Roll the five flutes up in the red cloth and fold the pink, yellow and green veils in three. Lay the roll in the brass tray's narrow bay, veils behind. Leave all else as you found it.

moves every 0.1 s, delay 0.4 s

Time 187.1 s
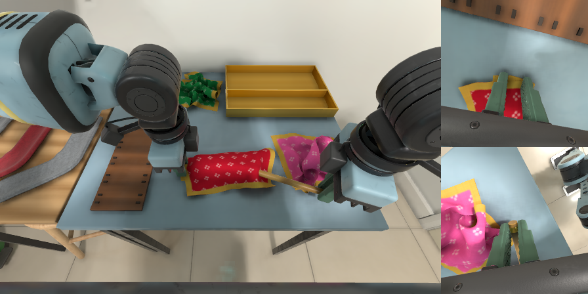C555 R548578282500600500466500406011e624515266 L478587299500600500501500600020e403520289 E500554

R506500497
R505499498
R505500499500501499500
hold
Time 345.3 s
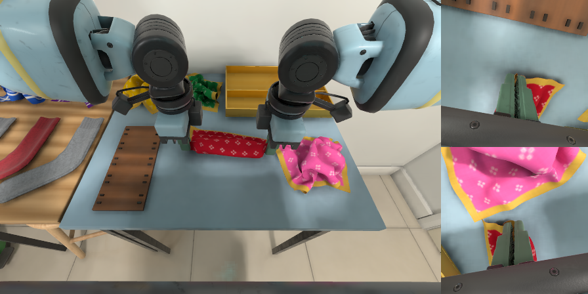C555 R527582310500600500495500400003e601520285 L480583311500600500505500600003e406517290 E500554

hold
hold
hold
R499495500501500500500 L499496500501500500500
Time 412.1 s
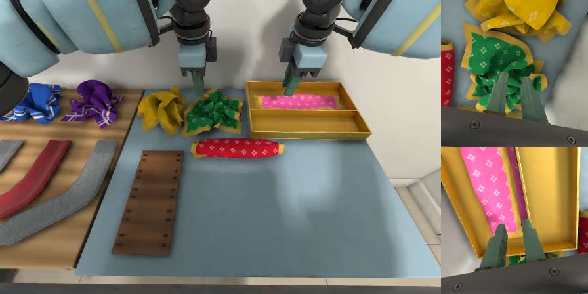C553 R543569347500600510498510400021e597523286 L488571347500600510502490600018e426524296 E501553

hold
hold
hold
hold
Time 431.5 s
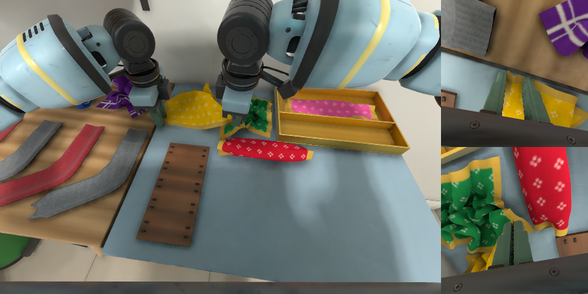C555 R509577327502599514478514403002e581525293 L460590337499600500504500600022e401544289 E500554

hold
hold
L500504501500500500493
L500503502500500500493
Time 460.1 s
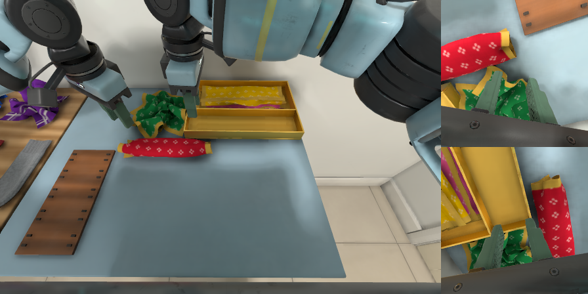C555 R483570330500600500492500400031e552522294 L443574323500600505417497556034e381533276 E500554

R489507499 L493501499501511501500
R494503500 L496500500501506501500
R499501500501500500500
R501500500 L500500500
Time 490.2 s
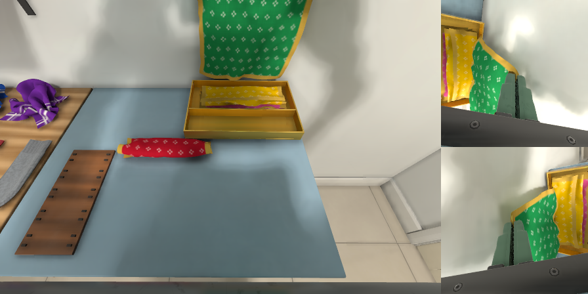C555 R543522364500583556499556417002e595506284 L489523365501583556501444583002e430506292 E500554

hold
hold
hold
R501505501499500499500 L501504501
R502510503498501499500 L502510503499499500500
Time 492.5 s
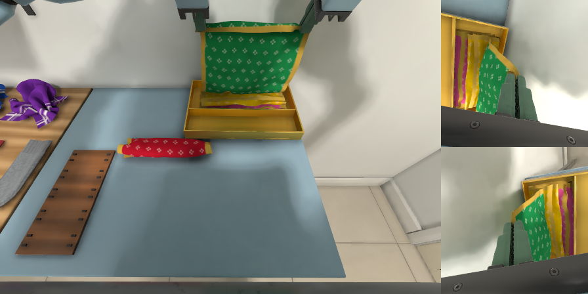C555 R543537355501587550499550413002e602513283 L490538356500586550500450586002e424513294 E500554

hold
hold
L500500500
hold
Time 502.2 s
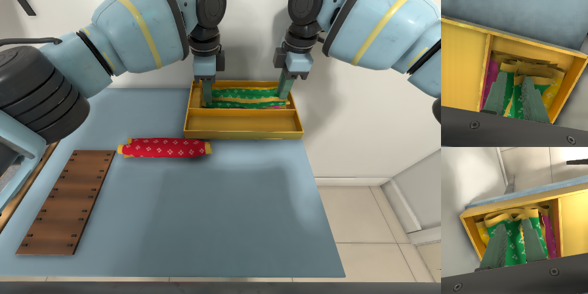C555 R543580357500600500499500400022e586532292 L491582353499600501501499600022e439534297 E500554

R500505499
hold
R501501499
R501500498
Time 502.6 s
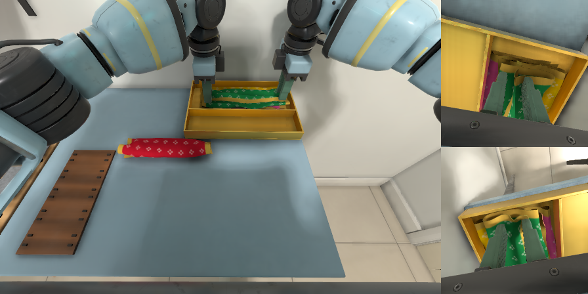C555 R543582357500600500499500400022e587531292 L491582353500600500501500600022e439534297 E500554

R500500498
R500500498 L500500499
R500500498499500500478 L500500499500500500478
R500500498 L500500499
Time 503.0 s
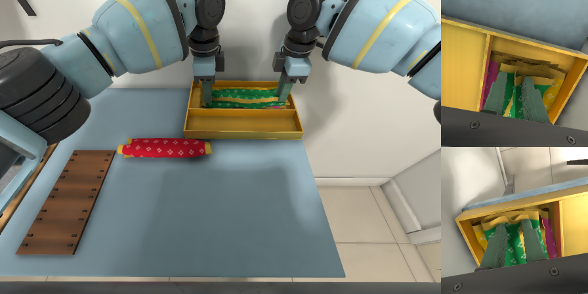C555 R543583357500600500499500400022e587532292 L491582353500600500501500600022e439534297 E500554

R500500498 L500500499
hold
hold
hold
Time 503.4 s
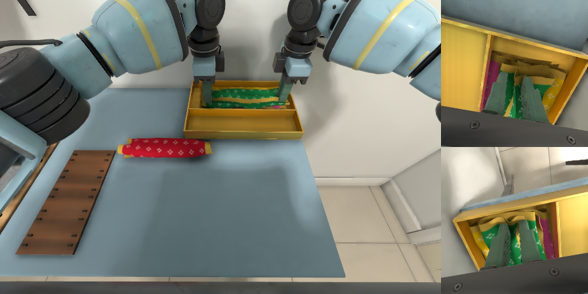C555 R543583356500600500499500400007e588532292 L491582353500600500501500600013e439535297 E500554

R499498499 L500498498
R499496498501500499500 L500495496e494495500
R500496497 L499495494501500500500
R500498495 L499497493
R499498494 L499499493
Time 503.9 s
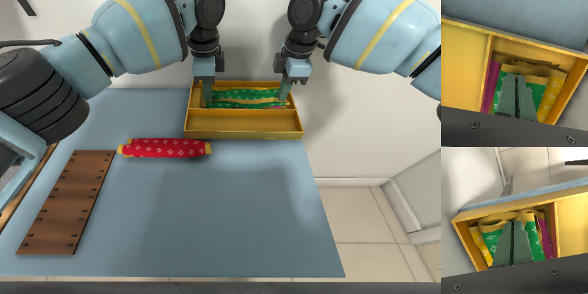C555 R543583355500600500499500400001e588532292 L491582352500600500501500600002e438535297 E500554

R500500494 L499501492
R501501496 L499502494
R500501497 L500503497
R499502499 L500505500
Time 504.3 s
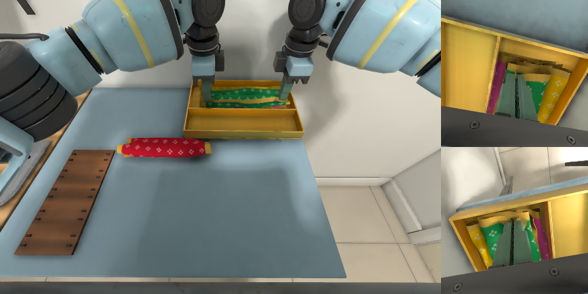C555 R543581353501600500499501400001e589531291 L491580350500600501501499600002e435533297 E500554

R500504500 L500506503
R500504501 L500506505
R500504502 L500505506
R500504502 L500505505
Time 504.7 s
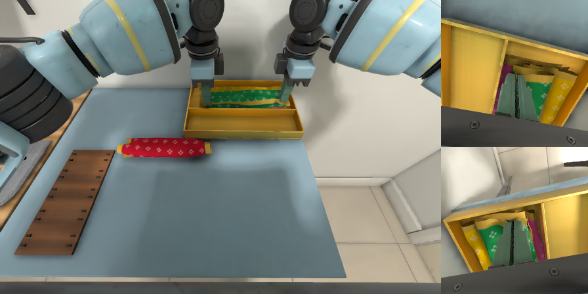C555 R543581352501600501499501400001e591531290 L491581348500600500501500600002e433534297 E500554

R500505501 L500505504
hold
L500501501
hold
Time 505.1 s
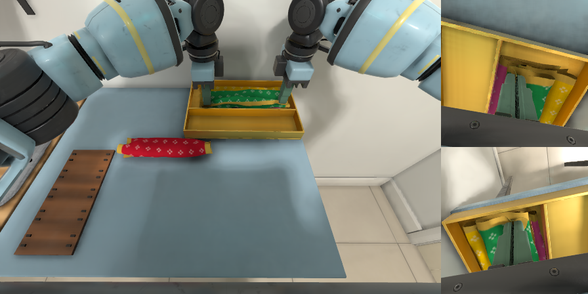C555 R543583352501600500499500400001e591532291 L491583350500600500501500600002e434535297 E500554

hold
L501501500
R500500500500500501500
L500502500499500500500
hold
R500500501 L500501501
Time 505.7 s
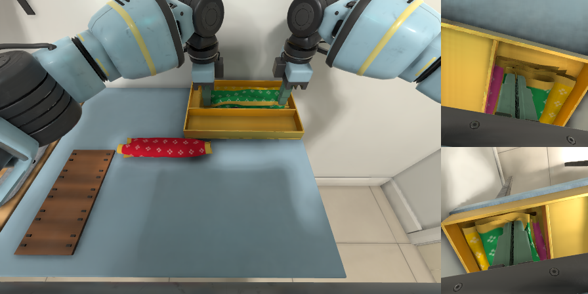C555 R543583352501600500499500400001e591533291 L491585350500600500501500600002e435535297 E500554

R501500502 L500500502
R500500503502499500500 L500500503501500501500
R500500504503499500515 L500500504502500501515
R500500504502500500500 L500500503
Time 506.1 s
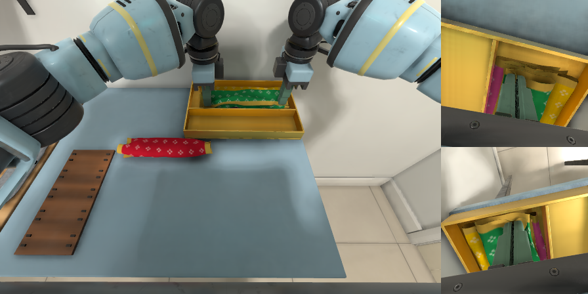C555 R543583352500600500499500400001e591533291 L491585350500600499501501600002e436536297 E500554

R500500503 L500500503501500500500
R500499503501500500500 L500500503
R500499503502500500500 L500500503501500500500
R500499503 L500499503
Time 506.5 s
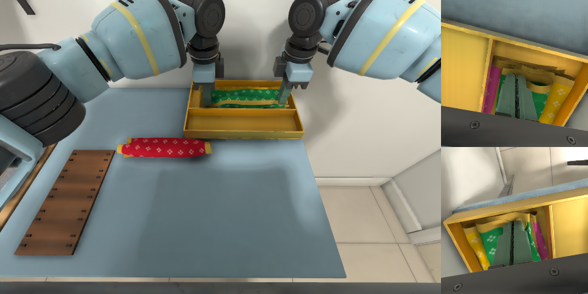C555 R543583353500600502500502400004e591533291 L491585352499600501501499600007e437535297 E500554

R500499502501500500512 L500499502501500500511
R500499502 L500499502
R500498502 L500499502
R500496502e497494501 L500496502
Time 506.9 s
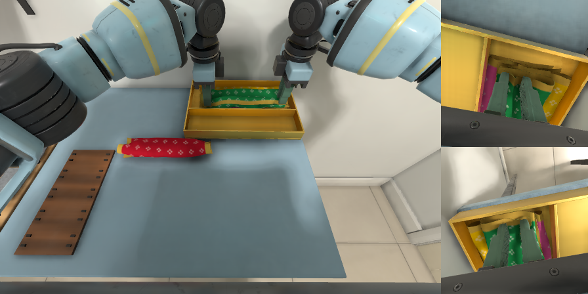C555 R543583355500600505499505400016e591533291 L491585353500600502501498600017e437535297 E500554

R500494502499500500500 L500493502
R500492502 L500490502
R500492501499500500500 L500491501
R500491501 L500491501
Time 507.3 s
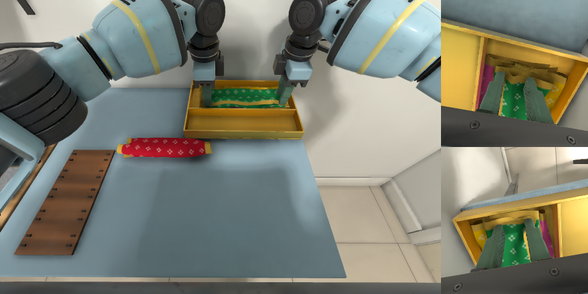C555 R543583356500600505500505400028e590532291 L491585354499600503501497600028e438535297 E500554

R500493501 L500492501
L500495501
R500499500499500500500
hold
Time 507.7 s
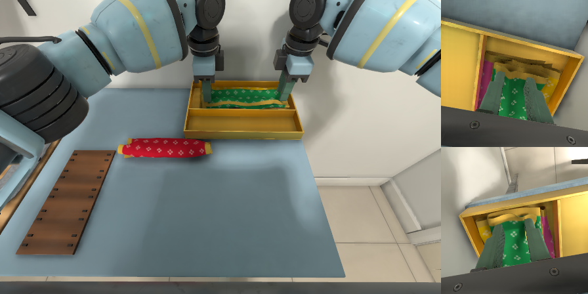C555 R543580357500600504499504400028e589531291 L491582355499600503501497600028e439533297 E500554

hold
R497503502499501500500 L503503504499500499500
R495506503498501500500 L505506507497500499500
R495508502498500500500 L503507506
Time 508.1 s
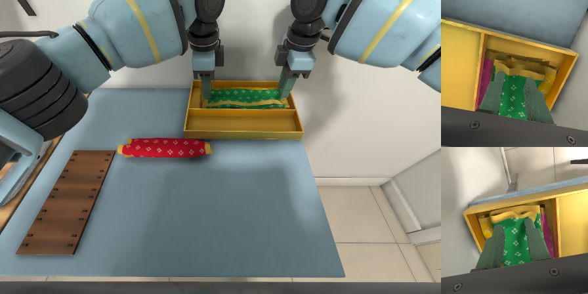C555 R543578357500600503500503400028e588530291 L491580355499600503501497600028e439532297 E500554

R498507501 L501507503
R500507501 L500507501
R500507501 L500508500
R500507500 L500508500
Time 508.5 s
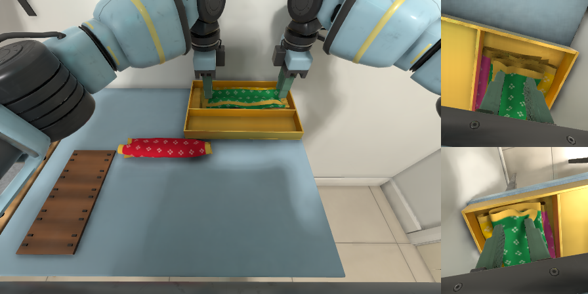C555 R542579357500600501499501400028e586531292 L492581357500600501501499600028e443532297 E500554

R500507500499500500500 L500507500
R500505500 L500505500
R500504500 L500504500
hold
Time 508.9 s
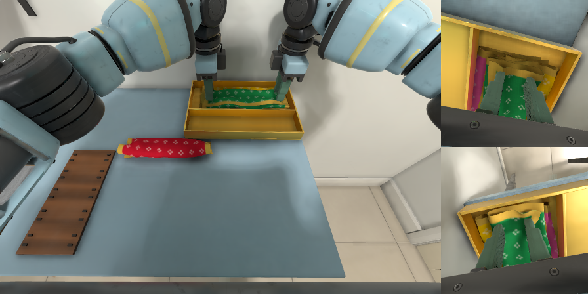C555 R542583358500600501499501400028e585532293 L492584357500600500501500600028e445534296 E500554

R500501500
hold
hold
R500490500 L500490501
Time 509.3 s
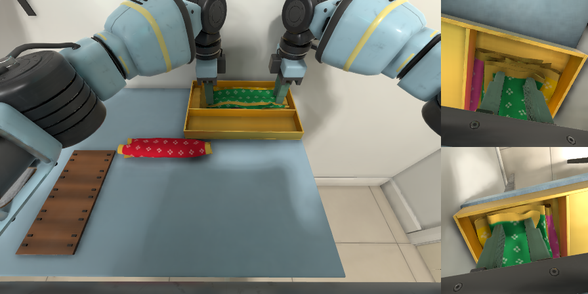C555 R542585358500600500499500400028e584533293 L492586357500600500501500600028e445535296 E500554

R499481499 L500481500
R498477497501500499500 L499477497
R496479495 L496479495
R493480491502500500500e507487498 L493479490502500501500e479489501
R490482485503500500500 L491481484503500500500
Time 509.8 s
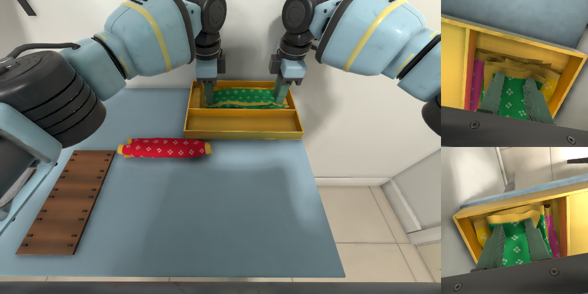C555 R542584358500600500499500400028e585533293 L492585357500600500501500600028e445535296 E500554

R490484484503500500500 L490485482503500500500
R491488486502500500500 L491488485502500500500
R495494492 L495494491
hold
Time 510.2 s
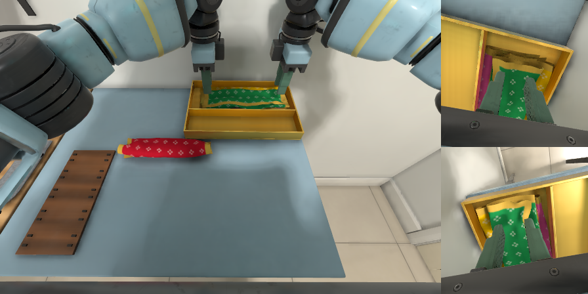C555 R540574355500600502499502400028e586528292 L491575355500600502501498600028e440530297 E500554

hold
hold
R493499495 L493499494
R485498490499500500507 L485498489499500500511
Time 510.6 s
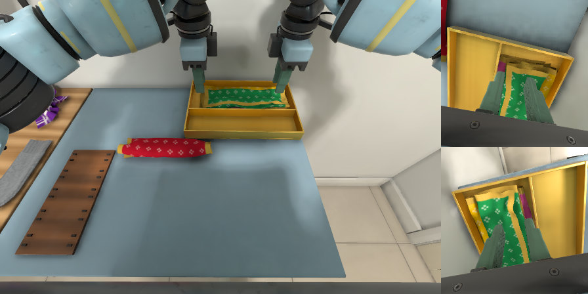C555 R536569350501600506499506400028e589525291 L487570349500600505501495600028e430528297 E500554

R479498485498500500500 L478498485498500500500
R476498482497500500500 L475498482497500500500
R474498480497500501500 L473498480
R471498478498500501507 L472498478498500500511e466501491
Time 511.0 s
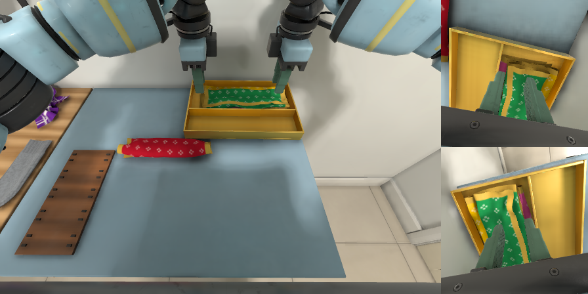C555 R534569349500600505499505400028e588525291 L485570347500600505501495600028e425529296 E500554

R472499478 L472499478e466500489
R473499479499500500500 L474499479e468500488
R475500479 L476500480499500500500e470495487
R476501478 L477501480499500500508e473492487
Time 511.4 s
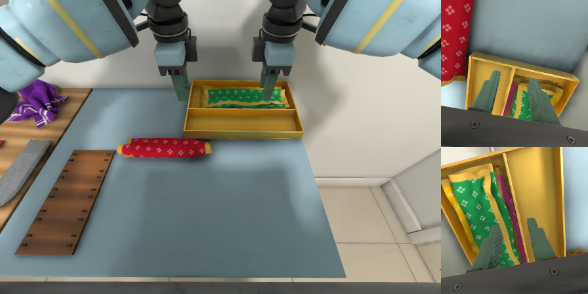C555 R525568342500600502499502400035e585525292 L476569341500600502501498600039e415530294 E500554

R477502478 L477502480e472497485
R476503478 L477503480
R476504478e487498502 L478504480
R478504478 L479505481
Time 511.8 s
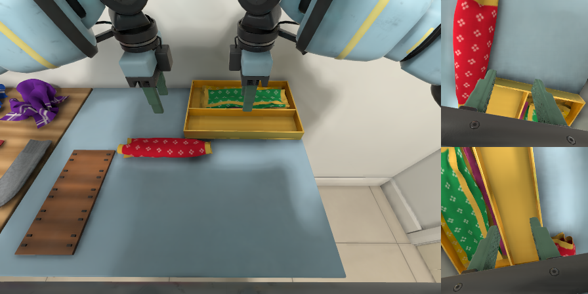C555 R513568333500600501499501400042e580525293 L465569331500600501501499600050e401529289 E500554

R480505479 L480506482
R481508480499500500508 L482508483499499500508
R483514483 L484514485
R486517486 L486518488500500500500
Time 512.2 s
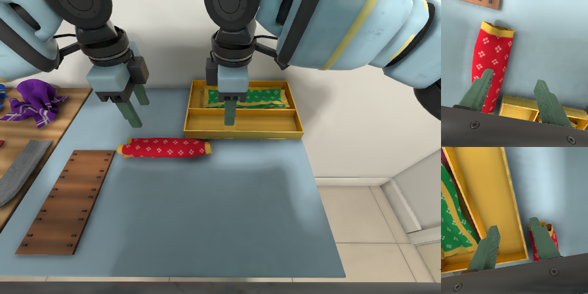C555 R503569323500600501499501400042e575525294 L455570323500600501501499600058e390529283 E500554

R492512492 L492512494
L498504498
R500501499
hold
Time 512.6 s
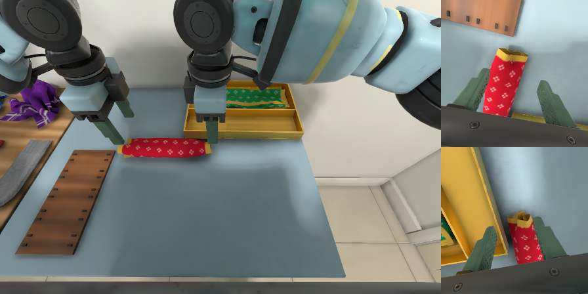C555 R494574314500600500499500400050e569528295 L446575315501600500500500600066e380533275 E500554

R500500500
hold
hold
R500501500 L500501501
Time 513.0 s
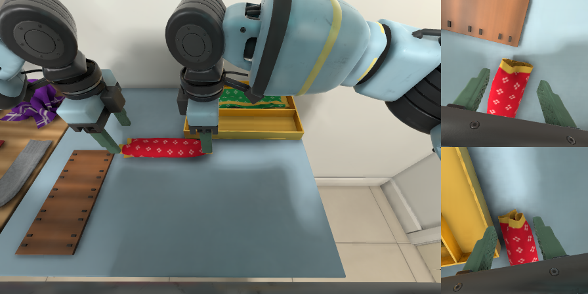C555 R492576312500600500499500400050e568528295 L445577314501600500501500600066e379534274 E500554

R500503500 L499503501
R500506500 L499505501
R500506500 L499506500500500501500
R500506499 L500506500
R500506499 L500506500
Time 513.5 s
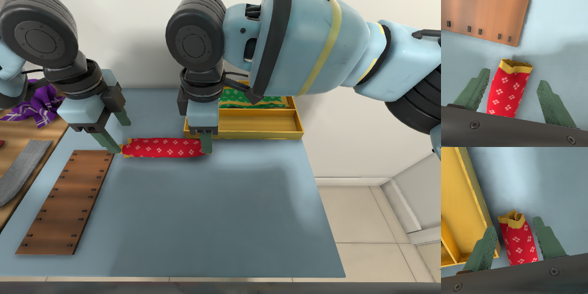C555 R492576312500600500499500400050e568528295 L445577314501600500501500600066e379534274 E500554

R500506500 L499506501
R500505500 L499506501
R500505500 L500506501
R500505500 L500506500
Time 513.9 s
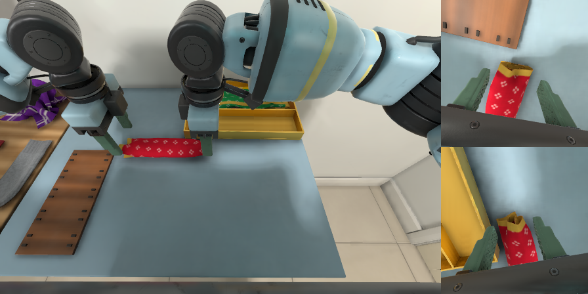C555 R492579312500600500499500400050e568530295 L444580314500600500501500600066e379535274 E500554

R500506500 L500505500
R500506500 L500505500
R500506500e501499500 L500506501
R500505500 L500506500e500499500
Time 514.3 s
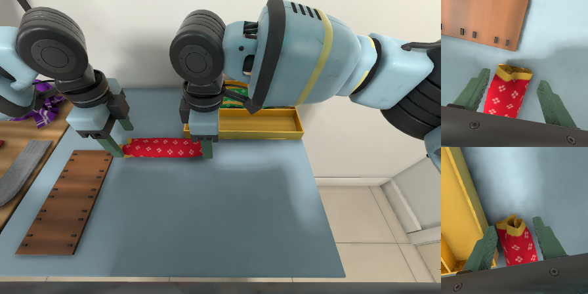C555 R492581312500600500499500400050e569531295 L444583314500600500501500600066e379536274 E500554

R500505500 L500506500
R500505500 L500505500
R500505500 L500506500
R500505500 L500506500
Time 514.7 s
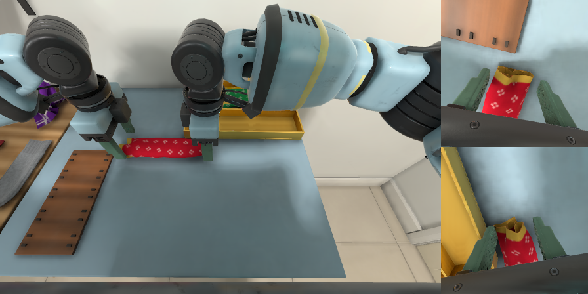C555 R492583312500600500499500400050e569532295 L444585314500600500501500600066e379537274 E500554

R500506500 L500506500
R500505500 L500504501
L500502501
hold
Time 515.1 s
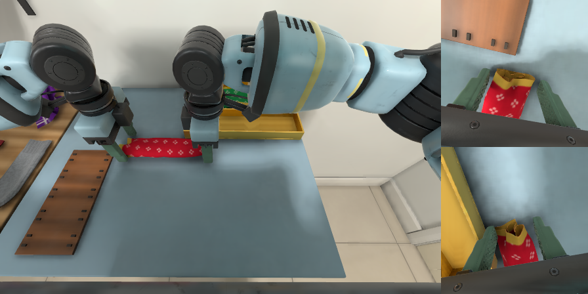C555 R492586312500600500499500400050e569533295 L444587314500600500501500600066e379537274 E500554

hold
hold
R499500499 L500500499
R499501499 L500500499500501500500
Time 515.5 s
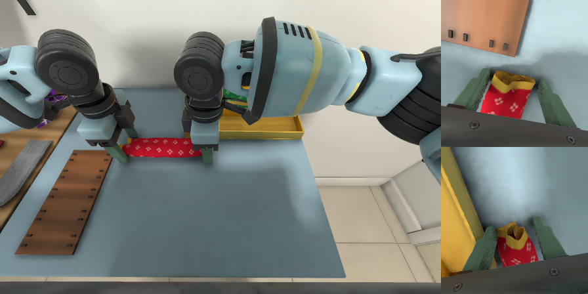C555 R492587312500600500499500400050e569534295 L444589314500600500501500600066e379538274 E500554

R499501499 L500501499
R499501499500499500500 L500501499499500500488
hold
R500501500500500500490 L500500499500500500500
hold
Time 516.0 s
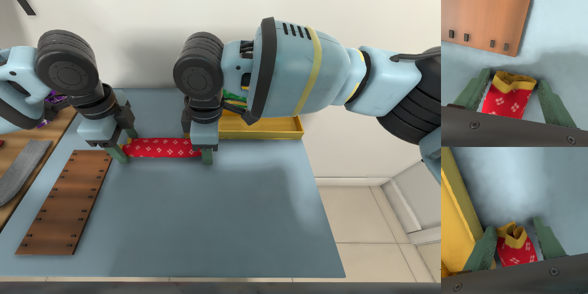C555 R492587312500600500499500400050e569534296 L444589314500600500501500600066e379538274 E500554

L500500499500500500490
L499500499500500500490
R500500501 L499500498500500500497
hold
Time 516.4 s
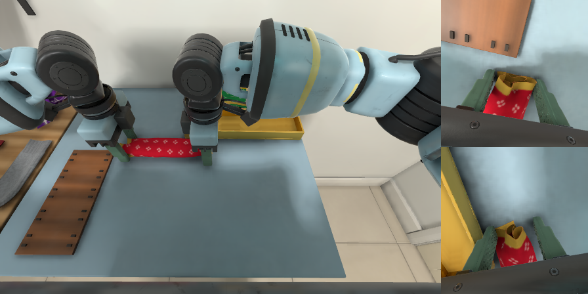C555 R492588312500600500499500400041e568534296 L444589314500600500501500600054e379538274 E500554

L500500499
R500500500500500500486 L500500499500500500490
hold
L500500500500500500497
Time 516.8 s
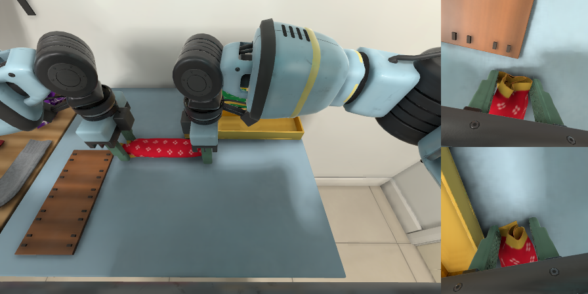C555 R492588312500600500499500400040e568534296 L444589313500600500501500600041e378538273 E500554

hold
hold
hold
hold
